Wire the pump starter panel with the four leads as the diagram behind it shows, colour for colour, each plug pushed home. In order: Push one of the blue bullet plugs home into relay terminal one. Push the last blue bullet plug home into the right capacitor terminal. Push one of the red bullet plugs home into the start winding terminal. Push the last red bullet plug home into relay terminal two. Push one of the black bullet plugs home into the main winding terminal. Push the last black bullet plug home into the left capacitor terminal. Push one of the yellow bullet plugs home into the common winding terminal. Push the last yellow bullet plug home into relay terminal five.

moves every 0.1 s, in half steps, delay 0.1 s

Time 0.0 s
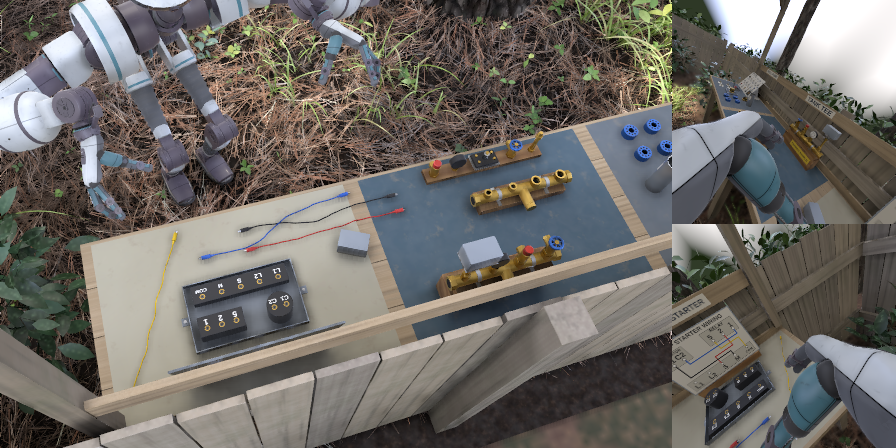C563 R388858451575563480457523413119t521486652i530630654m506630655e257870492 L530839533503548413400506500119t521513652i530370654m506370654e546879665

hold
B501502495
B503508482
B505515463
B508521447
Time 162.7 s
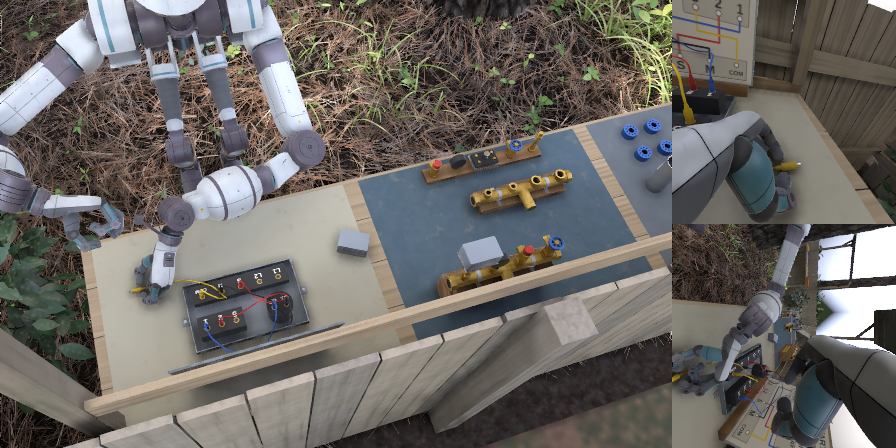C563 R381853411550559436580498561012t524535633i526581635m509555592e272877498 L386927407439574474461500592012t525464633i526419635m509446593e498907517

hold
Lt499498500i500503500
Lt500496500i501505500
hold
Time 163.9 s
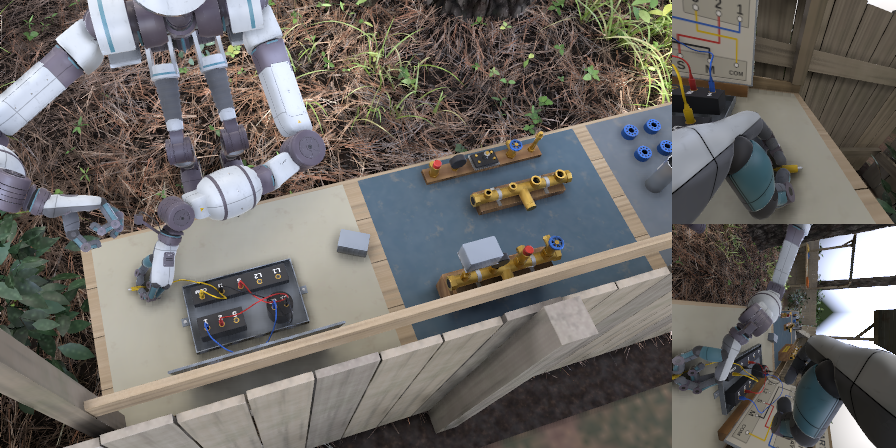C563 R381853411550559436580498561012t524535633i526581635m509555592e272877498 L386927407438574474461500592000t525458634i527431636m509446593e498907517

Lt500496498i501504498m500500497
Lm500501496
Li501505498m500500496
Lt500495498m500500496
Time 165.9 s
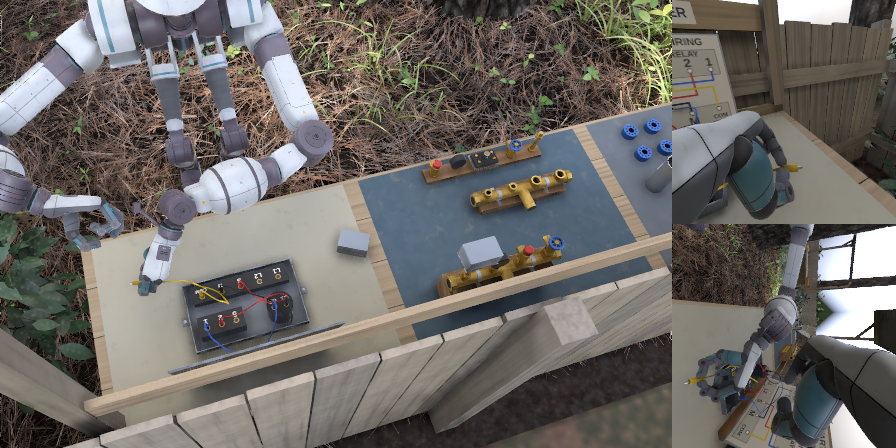C563 R381853411550559436580498561012t524535633i526581635m509555592e272877498 L392910405459589478495522597000t525457633i528432636m509444579e505884512

L556438478486548463500t500492497i501508496e537404500
L564442476487550465500t500491496i501509495e536418506
L570446473487552470500t501491496e532422509
L572456474487550474500e532432513
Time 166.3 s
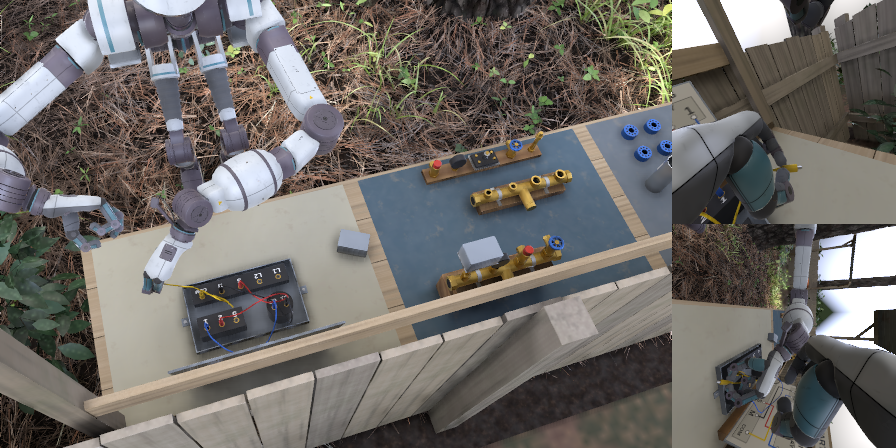C563 R381853411550559436580498561012t524535633i526581635m509555592e272877498 L406899400476595480535528589000t525457634i527432636m509444579e512866512

L572460474487548479500e524454511
L572468474485548482500e517488510
L573474472483548486500e513512510
L577480469478548486500
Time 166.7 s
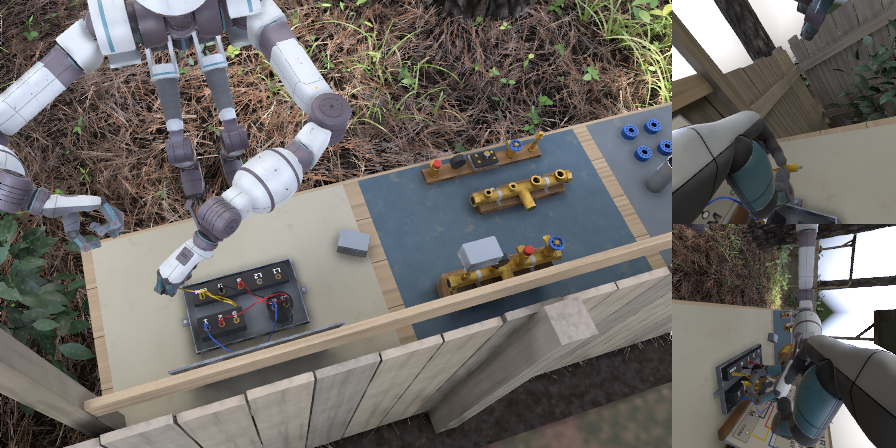C563 R381853411550559436580498561012t524535633i526581635m509555592e272877498 L421892394482595476566530569000t525457634i527432636m509444579e516861514

L577484472474550485500
L576492474471550486500
L574496475468548484500
L569504474464548482500
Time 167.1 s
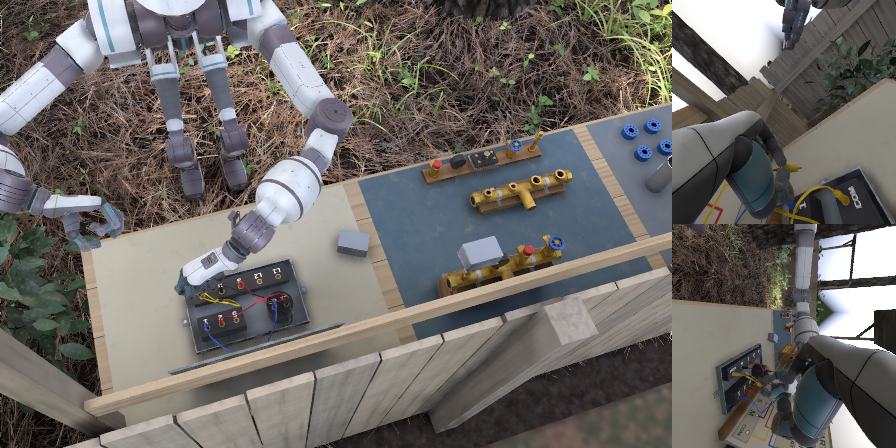C563 R381853411550559436580498561012t524535633i526581635m509555592e272877498 L437889388481591463588532536000t525457634i527432636m509444579e516869515

L563510478461546483500
L557516479460544482500e490522497
L550522484458542481500e494518499
L543526485456542480500i502508495e493518501
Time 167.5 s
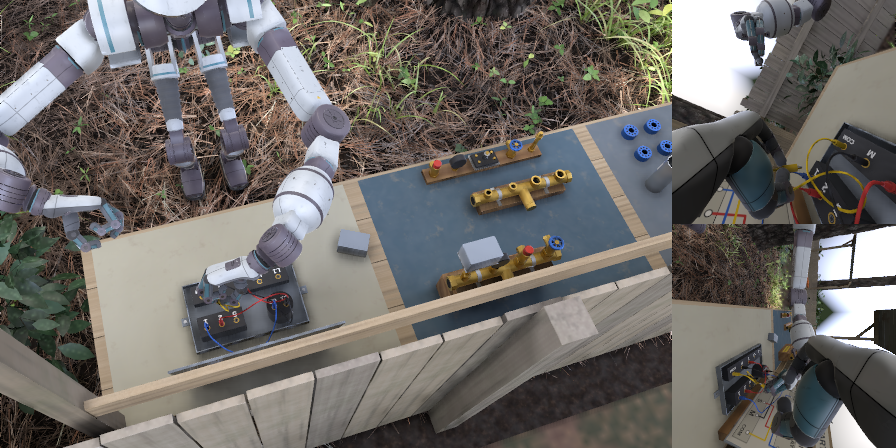C563 R381853411550559437580498561012t524535633i526581635m509555592e272877498 L449892383478580445597525497000t525457634i527432636m509444579e514874514

L535534490456540480500
L528540491461534480500i502509495
L520544493476520486500t500492496i501508495
L512542495490508494500t500494497i501506497
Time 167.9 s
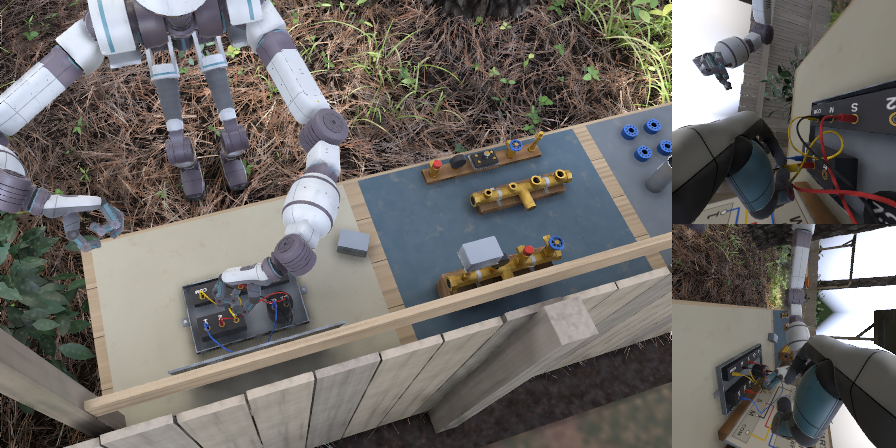C563 R381853411550559436580498561012t524535633i526581635m509555592e272877498 L455899381472567431595509470000t525457634i528432636m509444579e513880515

L505528498497502498500t500496498i501504498
L503512499t500495498i501505498
hold
Lm500500501
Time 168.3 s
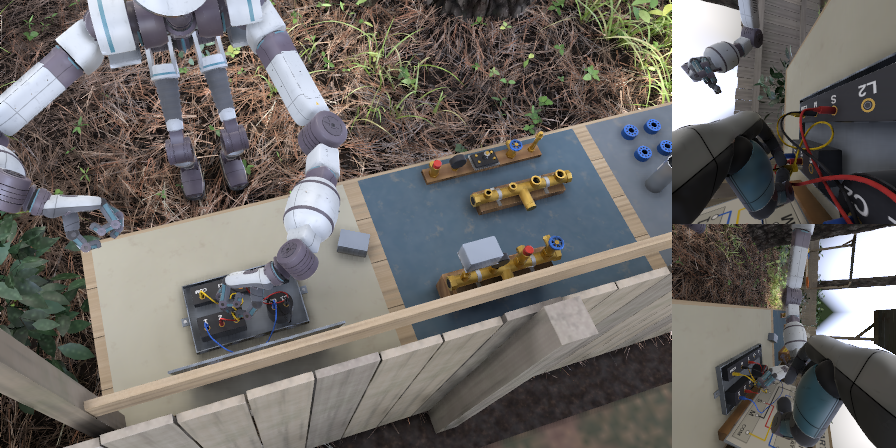C563 R381853411550559436580498561012t524535633i526581635m509555592e272877498 L456903381472566431595508469000t524457634i528432636m509444579e512882515

hold
hold
L503508499494500503500
L504514500489500508500
L504518500487500511500
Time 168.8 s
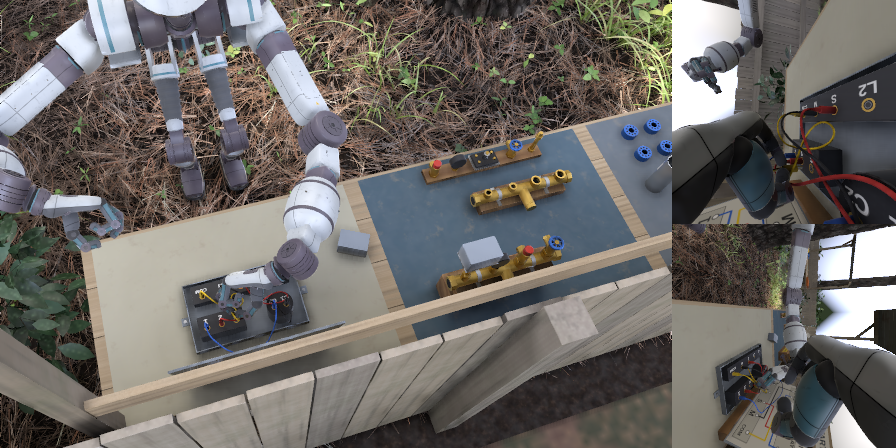C563 R381853411550559436580498561012t524535633i526581635m509555592e272877498 L456904381471564429595508469000t524457634i527432636m509444580e513885516

L503512499488500509500
L500508500492500507500
L500504500
L500500500497500501500
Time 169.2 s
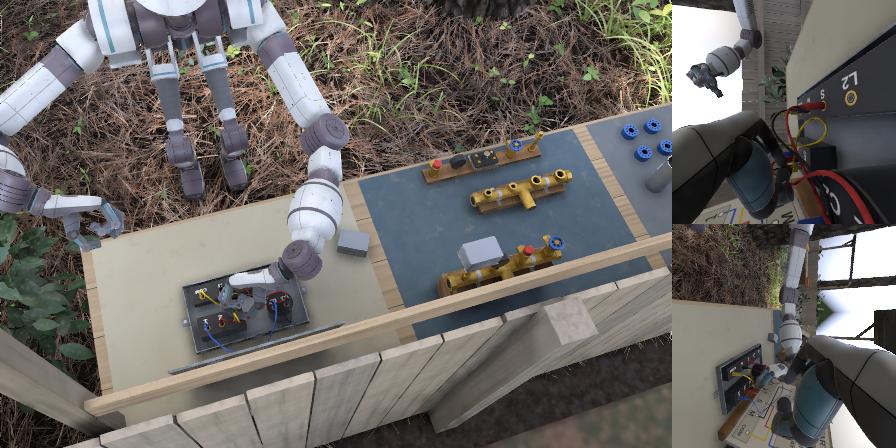C563 R381853411550559437580498561012t524535633i526581635m509555592e272877498 L456906380468557425594511468000t524457634i527432636m509444580e514890518

L500500500
hold
hold
L500504500
L499508502
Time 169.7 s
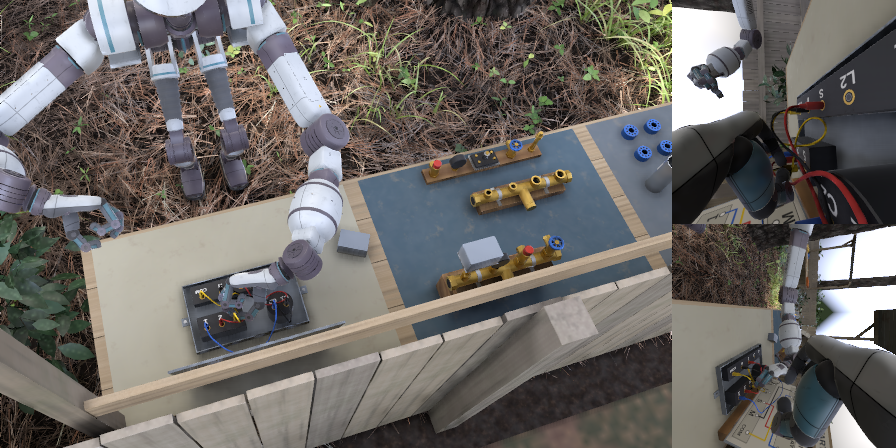C563 R381853411550559437580498561012t524535633i526581635m509555592e272877498 L456906380468557424594511468000t524457634i527432636m509444580e514890519

L497510501
L500510500
L500508500e502498501
L500508500
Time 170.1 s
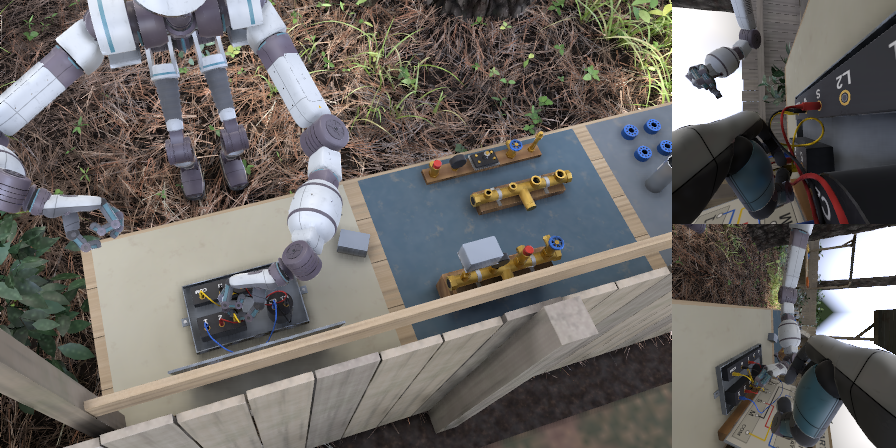C563 R381853411550559436580498561012t524535633i526581635m509555592e272877498 L456907381468557424594511468000t524457634i527432636m509444580e514890519

Lt501494498i501506497
L501506498t501493497i501507496m500500499
L501506498
Lt502492496i502508495
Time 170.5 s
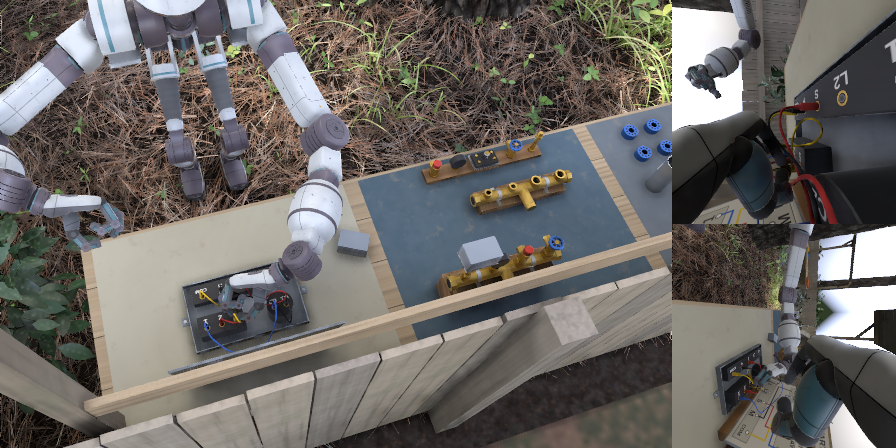C563 R381853411550559436580498561012t524535633i526581635m509555592e272877498 L456908381468557424594511468000t523457633i527432636m509444579e514890519

Lt502491496i502509495
hold
Lt502488495i502512494m500500501
L501506498t503480490i504519488
